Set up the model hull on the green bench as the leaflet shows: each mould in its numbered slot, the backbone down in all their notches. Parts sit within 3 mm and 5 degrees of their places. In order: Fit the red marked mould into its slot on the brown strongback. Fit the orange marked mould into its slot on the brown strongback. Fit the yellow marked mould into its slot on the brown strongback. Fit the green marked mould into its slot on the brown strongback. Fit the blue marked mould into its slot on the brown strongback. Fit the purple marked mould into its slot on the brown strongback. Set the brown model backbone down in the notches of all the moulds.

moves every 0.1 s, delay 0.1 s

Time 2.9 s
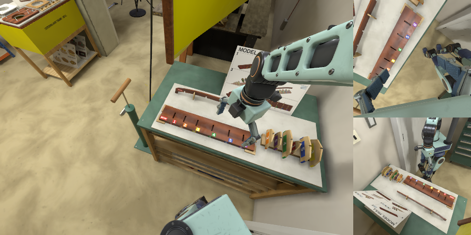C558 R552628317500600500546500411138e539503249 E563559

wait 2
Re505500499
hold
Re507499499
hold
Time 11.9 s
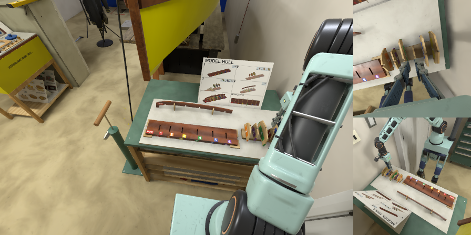C551 R630657364499600499599501485019e575536317 E509552

R504510501
hold
hold
hold
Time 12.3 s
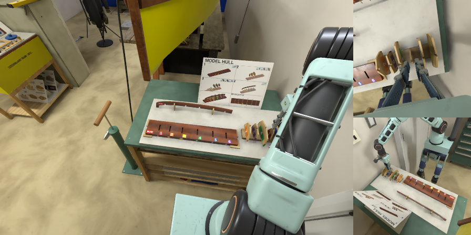C551 R631659364500600500599500485019e576538318 E509552

R499506501
R499514501
R499521501499499500500
R500523500
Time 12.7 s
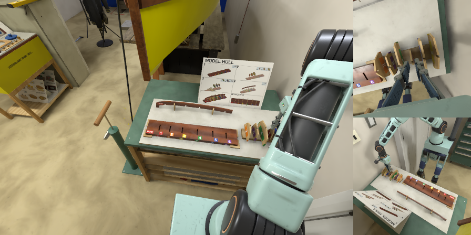C551 R631664364500600499599500485019e577541320 E509552

R500520500
R500516500
R500509500
hold
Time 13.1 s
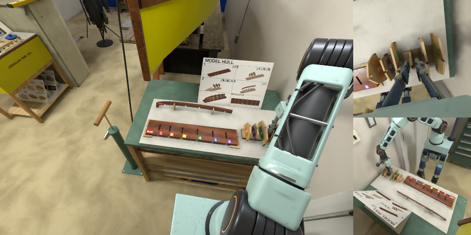C551 R631671364500600499599500486019e578544321 E509552

hold
R500499500500500500482
hold
hold
hold
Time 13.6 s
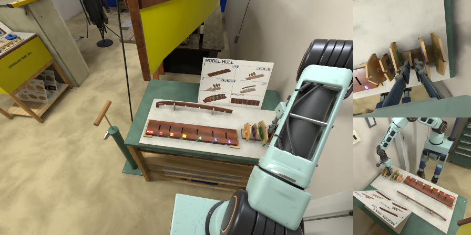C551 R631671364500600499599500486006e579545321 E509552

hold
hold
hold
hold
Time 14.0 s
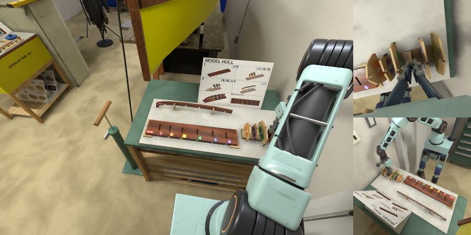C551 R631671364500600499599500486005e579545321 E509552

R500492500
R499482500
R497469500
R494459500
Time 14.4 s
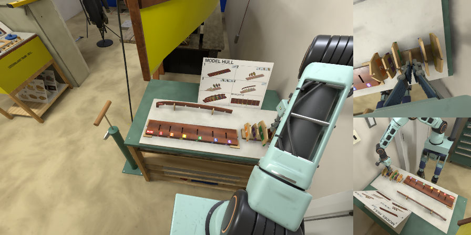C551 R630664364500600499599500485005e577540319 E509552

R485456501
R475458502e474473490
R463470503
R453483505
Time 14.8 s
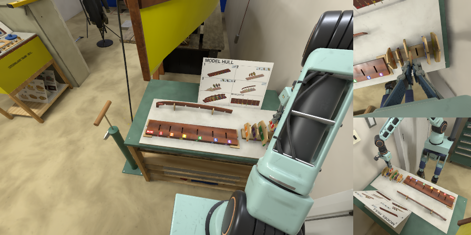C551 R620647365500600500599499485005e566528314 E509552

R448493505
R448498505
R448501505
R448503505
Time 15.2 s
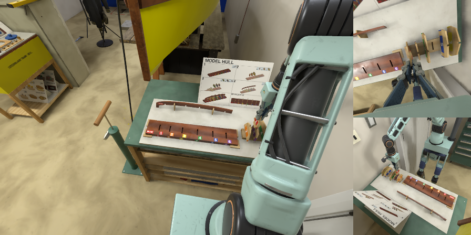C551 R597645367501600499599499485005e554522312 E509552

R447505504
R448505504
R448506505
R448506505
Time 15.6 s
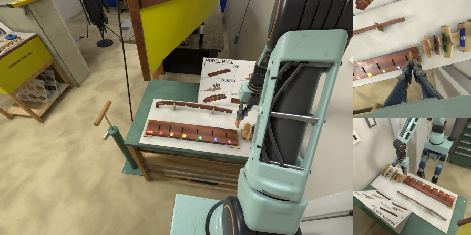C551 R575647369501600499599499485005e543519311 E509552

R448506505
R447505504e473499499
R448505504
R448506505
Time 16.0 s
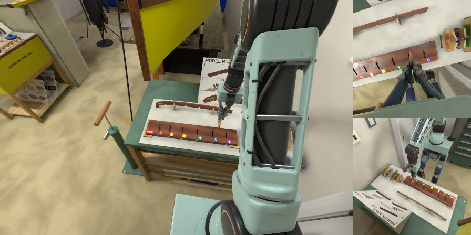C551 R552650372501600499599499485005e532519311 E509552

R448506505
R449506505501501501500
R448506504
R448506504
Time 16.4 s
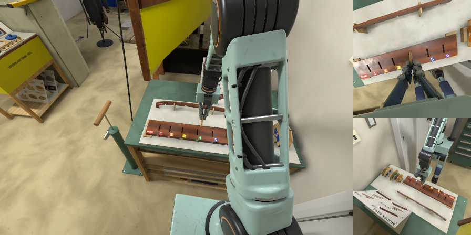C551 R529652374500600500599500485005e522521311 E509552

R448506505
R448506505
R448506504
R449505504
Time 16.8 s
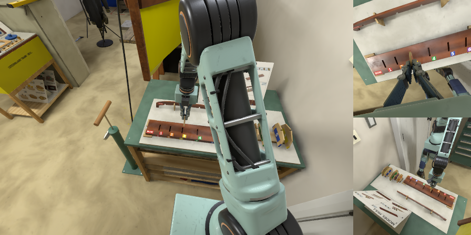C551 R509655376500600500599499485005e514524312 E509552

R448505505
R448506505e472515500
R451508504
R458511503
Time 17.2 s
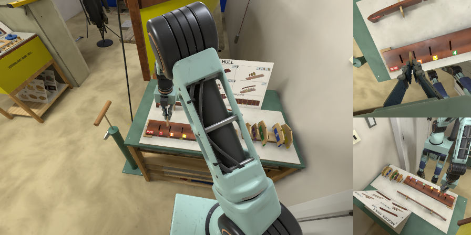C551 R487657378501600500599499485005e502530312 E509552

R472514503
R487515502
R496510500
hold
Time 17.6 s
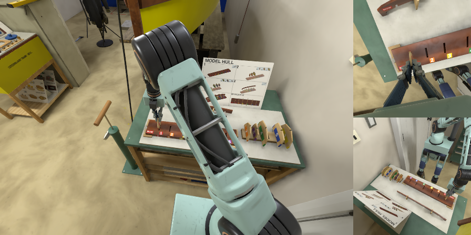C551 R476663379500600500599500485005e495537314 E509552

hold
hold
R500504500
R500509500
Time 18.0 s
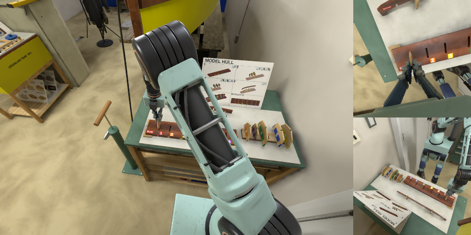C551 R476664379500600500599500485005e495537314 E509552

R500511500
R500510500
R500511500
R500512500
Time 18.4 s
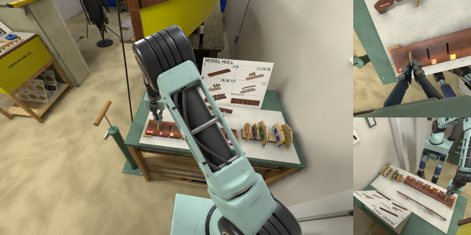C551 R476669379500600500599500485005e494540316 E509552

R500509500
hold
hold
R500503500500500499512
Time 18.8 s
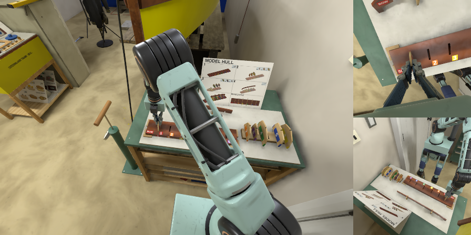C551 R476670379500600500599500485005e494541317 E509552

hold
R500502501500500500500
hold
hold
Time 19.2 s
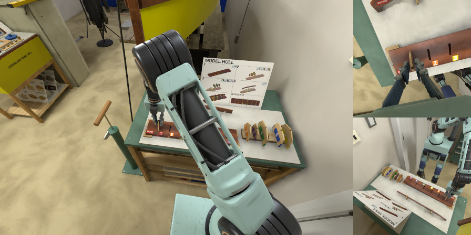C551 R476671379501600500599499485018e494541317 E509552

hold
R500491500
R502481500
R507473499
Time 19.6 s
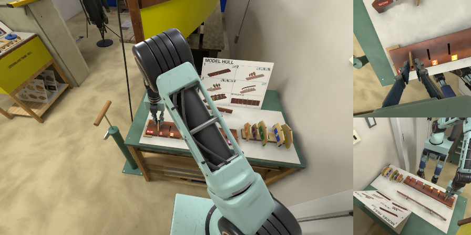C551 R476667379500600500599500485018e495539315 E509552

R515472498
R530479498
R544490497
R552497496
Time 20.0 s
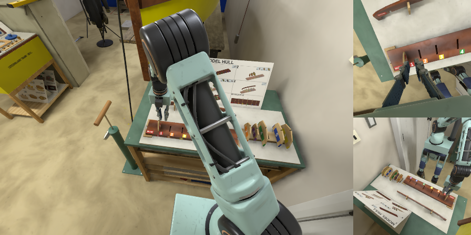C551 R486658378500600500599500485018e499532313 E509552

R554499496
R554499496
R554499496
R555499496
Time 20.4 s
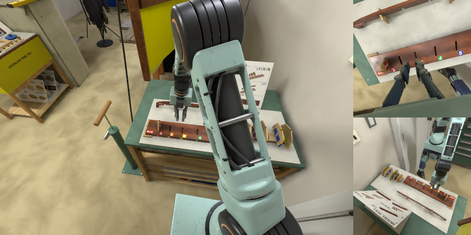C551 R509658376500600500599500485018e511526313 E509552

R555499496
R554499496e523496502
R556499496e523497503
R554499496
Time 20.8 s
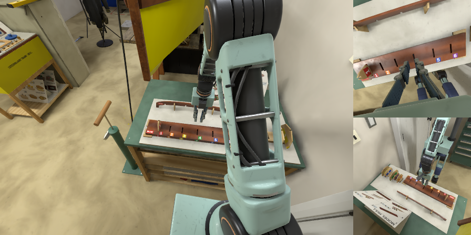C551 R536657374500600500599500485018e525523315 E509552

R554499496
R554499496
R555499496
R554499496
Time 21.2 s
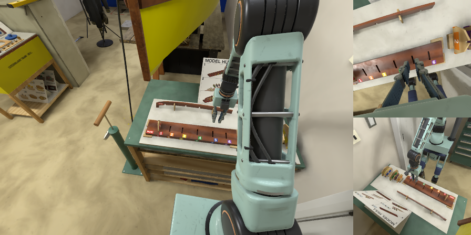C551 R560657372500600500599500485018e538523316 E509552

R555499496
R555499496
R554499496
R551499496
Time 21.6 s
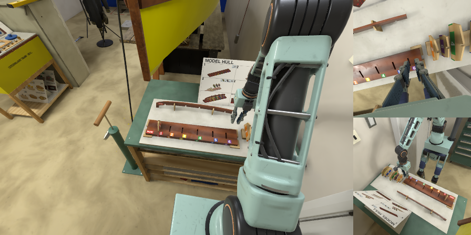C551 R584657370500600500599500485018e551525317 E509552

R547500497
R536504497
R523506498
R510504499
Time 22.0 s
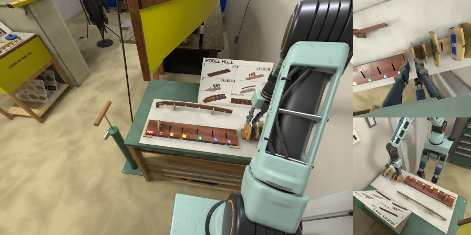C551 R599658369500600500599500485018e559529317 E509552

hold
hold
R500506501
R501513501
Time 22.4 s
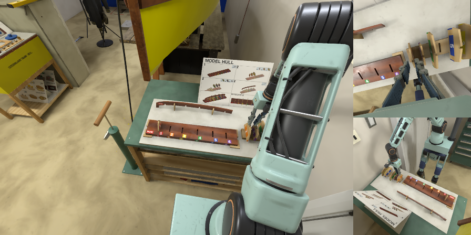C551 R600658369500600500599500485018e560529318 E509552

R501519500
R500521500
R499519500
R499515500e500510508
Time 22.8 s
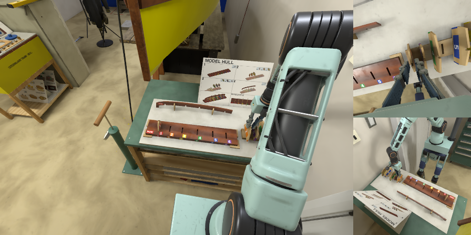C551 R600668369500600499599500485018e562534321 E509552

R500509500
hold
hold
R500499500500500500482
hold
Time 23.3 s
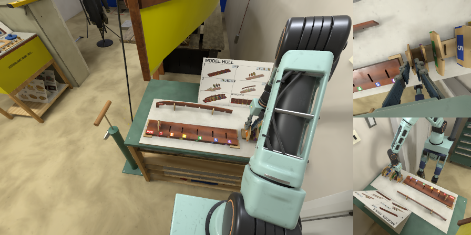C551 R600670369500600500599500485018e562535323 E509552

R500500500
hold
hold
hold
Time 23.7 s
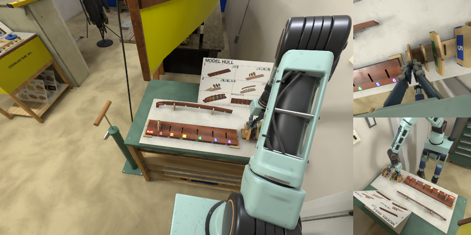C551 R600670369500600500599500485006e562535323 E509552

hold
hold
R500492500
R499482500
R493474500
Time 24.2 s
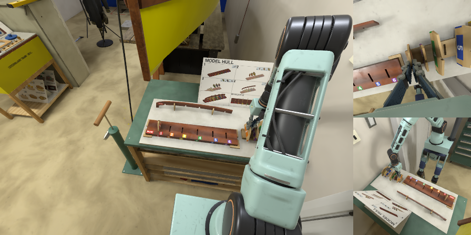C551 R600667369500600500599500485005e561533321 E509552

R484472501
R469481502
R456491503
R448498503
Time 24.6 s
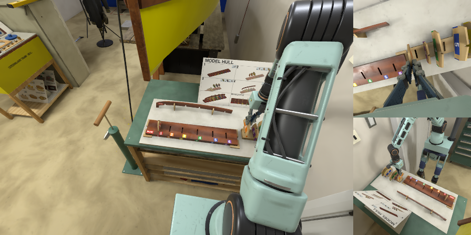C551 R593658369500600500599500485005e555527318 E509552

R446499504
R446499504
R447499504
R446500503
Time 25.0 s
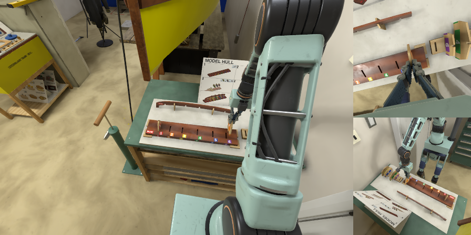C551 R567657371501600500599499485005e540523316 E509552

R446499503
R446499503
R445499504
R446500504
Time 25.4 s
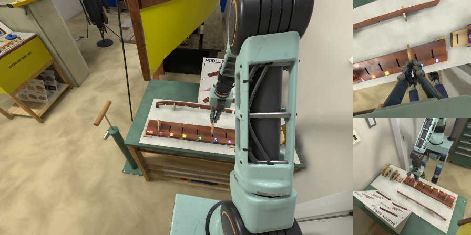C551 R544657373501600500599499485005e528522314 E509552

R447500503e471503497
R446499503
R445499503
R446499504
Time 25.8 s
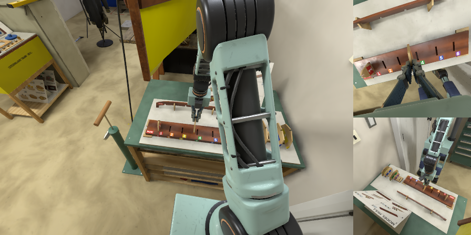C551 R520657374501600500599499485005e515524313 E509552

R447500503
R449502503
R456505503
R471510503
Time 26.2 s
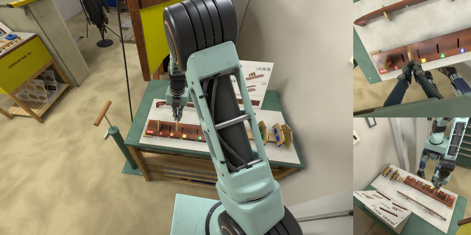C551 R498657376501600499599499485005e505528312 E509552

R485514501
R495510500
hold
hold
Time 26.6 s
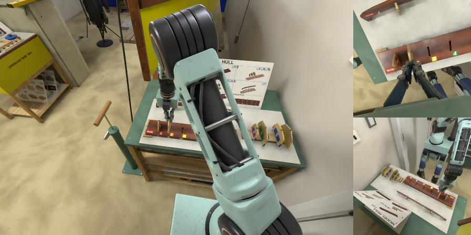C551 R492662376501600500599499485005e503531314 E509552

R500500500
hold
R500503500
R500507500
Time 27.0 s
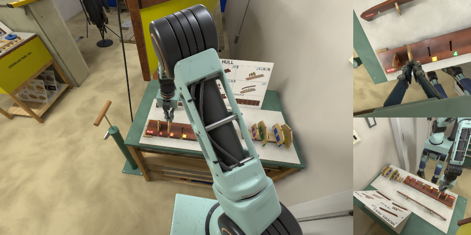C551 R491662376500600500599500485005e503531314 E509552

R500510501
R500510501
R500510500
R500512500
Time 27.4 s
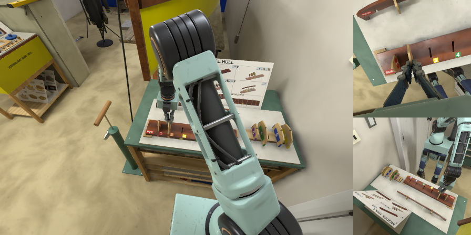C551 R491666377500600500599500485005e502534316 E509552

R500511500
R500506500
hold
hold
R500503500500500500512
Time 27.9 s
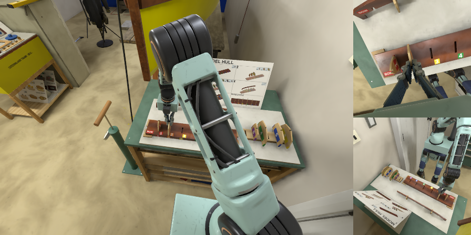C551 R491669377500600500599500485005e502535317 E509552

hold
hold
hold
hold
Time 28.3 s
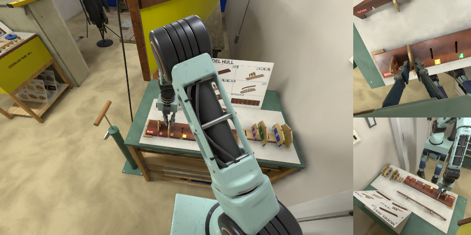C551 R491670376500600499599499485018e502535317 E509552

hold
R500491500
R501481500
R507473499
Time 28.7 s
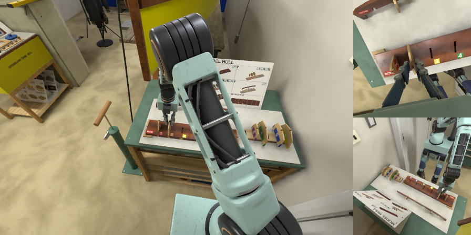C551 R491667376500600500599500485018e502534316 E509552

R515471498
R530479498
R544491496
R552498496e522491500
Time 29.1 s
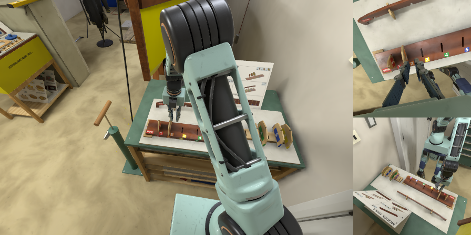C551 R504657375500600500599500485018e510526312 E509552

R553500495
R554500495
R554499495
R554499496
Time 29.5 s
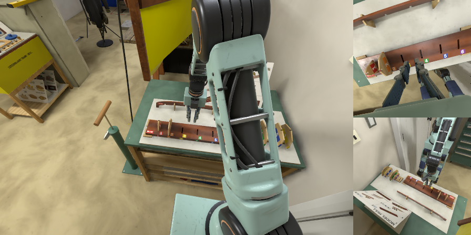C551 R525657373500600500599500485018e518523313 E509552

R554500495
R555500495
R555500495
R555500495
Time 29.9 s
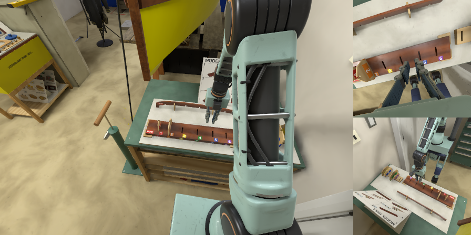C551 R551656371500600500599500485018e533522314 E509552

R554500495
R555499495
R554499495
R554500495
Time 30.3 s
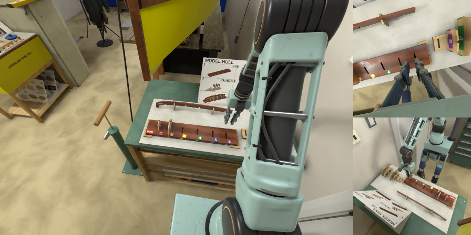C551 R572656369500600500599500485018e543522315 E509552

R554500495
R554500495e524508503
R555500495
R554500496
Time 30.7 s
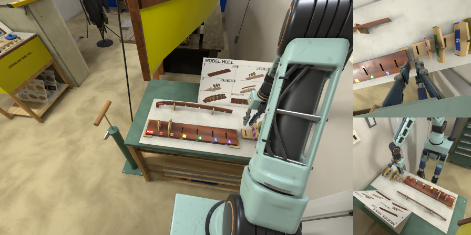C551 R598656366500600499599500485018e558526316 E509552

R556499495
R554499495
R554499495
R555500495
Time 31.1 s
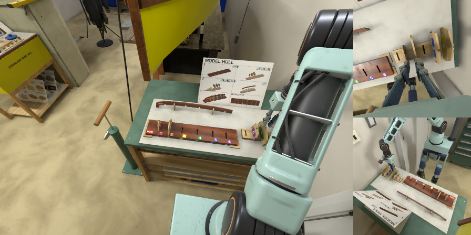C551 R622656364499600499599500485018e571533316 E509552

R554500495
R552500495
R547501496
R535504497
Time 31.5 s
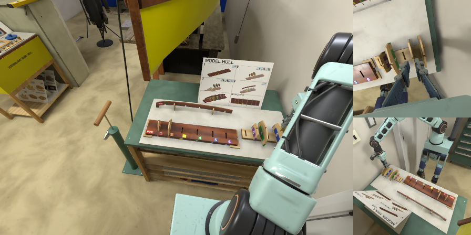C551 R645656361499600499599501485018e584542316 E509552

R522506498
R510505500
hold
hold
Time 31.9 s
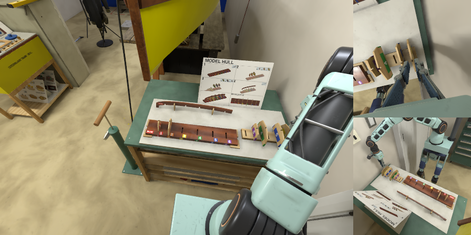C551 R651658361500600499599500485018e588546315 E509552

hold
R500506500
R500513500
R500519501
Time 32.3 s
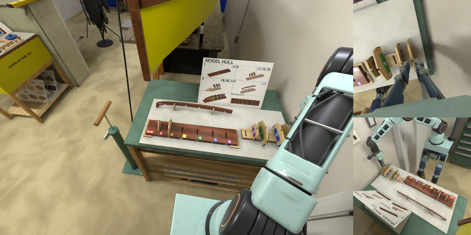C551 R651660361500600499599500485018e589548316 E509552

R500521500
R500520500
R500516500
R500508500
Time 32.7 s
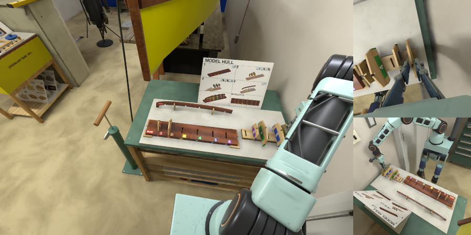C551 R651668361500600499599500485018e590551317 E509552

hold
hold
R500500500500500500482
hold
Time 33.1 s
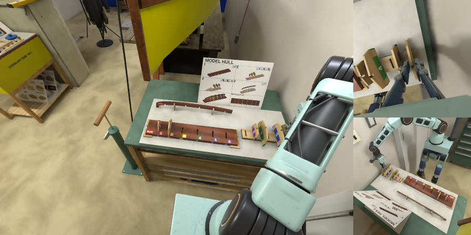C551 R651669361500600499599500485018e591552318 E509552

hold
hold
hold
hold
